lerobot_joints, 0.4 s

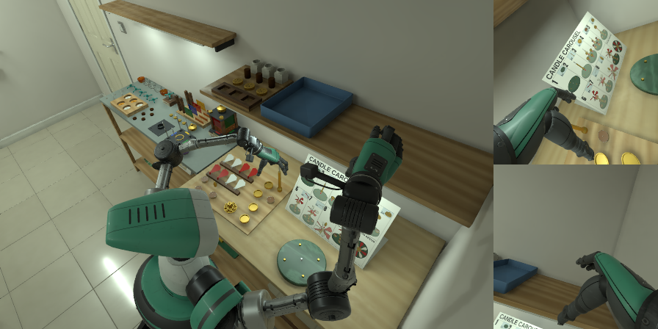R joints 128 39 -19 73 62 -96 25, 465 -303 676, 63 44 -64, 73 -5 68, 96, tips 15 -12 123, 21 106 124, 4 106 125, -13 107 122, -28 104 102. L joints 126 47 -97 94 104 -63 9, 570 114 228, -2 -3 -100, -77 64 0, 96, tips 15 12 123, 23 -106 124, 6 -106 125, -10 -40 71, -22 -37 69. Torso joints 192. Base. Camera -23 -514 1133, 43 58 -70, 75 -66 -9
{"right_j1.pos": 127.7, "right_j2.pos": 39.0, "right_j3.pos": -19.1, "right_j4.pos": 73.2, "right_j5.pos": 62.3, "right_j6.pos": -96.3, "right_j7.pos": 24.5, "right_grip.pos": 100, "right_thumb_x.pos": 15.0, "right_thumb_y.pos": -12.0, "right_thumb_z.pos": 123.1, "right_index_x.pos": 21.1, "right_index_y.pos": 105.7, "right_index_z.pos": 124.2, "right_middle_x.pos": 4.0, "right_middle_y.pos": 106.4, "right_middle_z.pos": 125.3, "right_ring_x.pos": -12.5, "right_ring_y.pos": 106.7, "right_ring_z.pos": 121.6, "right_little_x.pos": -28.2, "right_little_y.pos": 104.4, "right_little_z.pos": 102.2, "left_j1.pos": 125.9, "left_j2.pos": 47.1, "left_j3.pos": -96.9, "left_j4.pos": 94.1, "left_j5.pos": 104.3, "left_j6.pos": -63.3, "left_j7.pos": 8.9, "left_grip.pos": 100, "left_thumb_x.pos": 15.1, "left_thumb_y.pos": 12.2, "left_thumb_z.pos": 123.0, "left_index_x.pos": 23.2, "left_index_y.pos": -105.6, "left_index_z.pos": 124.3, "left_middle_x.pos": 5.9, "left_middle_y.pos": -106.2, "left_middle_z.pos": 125.3, "left_ring_x.pos": -10.2, "left_ring_y.pos": -40.1, "left_ring_z.pos": 71.3, "left_little_x.pos": -21.7, "left_little_y.pos": -37.5, "left_little_z.pos": 68.7, "t1.pos": 192.1, "forward.pos": 0.0, "left.pos": 0.0, "turn_left.pos": 0.0}

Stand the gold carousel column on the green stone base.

{"right_j1.pos": 127.7, "right_j2.pos": 39.0, "right_j3.pos": -19.1, "right_j4.pos": 73.1, "right_j5.pos": 62.2, "right_j6.pos": -96.2, "right_j7.pos": 24.5, "right_grip.pos": 100, "right_thumb_x.pos": 14.9, "right_thumb_y.pos": -12.0, "right_thumb_z.pos": 123.1, "right_index_x.pos": 21.1, "right_index_y.pos": 105.6, "right_index_z.pos": 124.3, "right_middle_x.pos": 3.9, "right_middle_y.pos": 106.3, "right_middle_z.pos": 125.3, "right_ring_x.pos": -12.6, "right_ring_y.pos": 106.7, "right_ring_z.pos": 121.6, "right_little_x.pos": -28.2, "right_little_y.pos": 104.3, "right_little_z.pos": 102.2, "left_j1.pos": 125.0, "left_j2.pos": 46.0, "left_j3.pos": -97.2, "left_j4.pos": 91.5, "left_j5.pos": 103.4, "left_j6.pos": -62.9, "left_j7.pos": 9.0, "left_grip.pos": 92, "left_thumb_x.pos": 15.1, "left_thumb_y.pos": 3.7, "left_thumb_z.pos": 124.0, "left_index_x.pos": 23.8, "left_index_y.pos": -92.8, "left_index_z.pos": 125.4, "left_middle_x.pos": 5.9, "left_middle_y.pos": -96.6, "left_middle_z.pos": 125.3, "left_ring_x.pos": -10.3, "left_ring_y.pos": -40.2, "left_ring_z.pos": 65.8, "left_little_x.pos": -20.9, "left_little_y.pos": -38.9, "left_little_z.pos": 59.8, "t1.pos": 192.0, "forward.pos": 0.0, "left.pos": -0.1, "turn_left.pos": 0.0}
